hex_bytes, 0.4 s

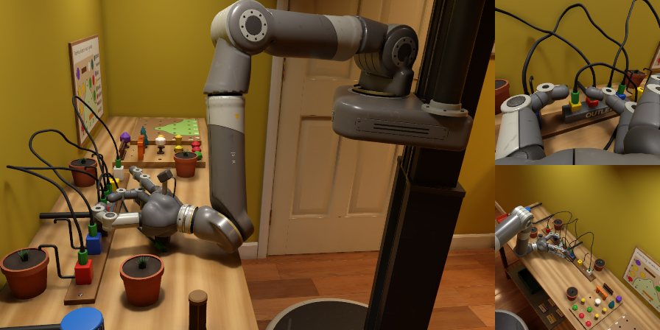R -286 397 781, -98 -6 19, 19 0 98, 27, tips 0 -26 158, 30 123 158, 0 24 160, -30 125 157. Camera 481, 2 35 94, 100 -6 0

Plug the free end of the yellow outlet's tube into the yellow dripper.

B058725E47FA6EB865D3C800800800800800800800800800800800800
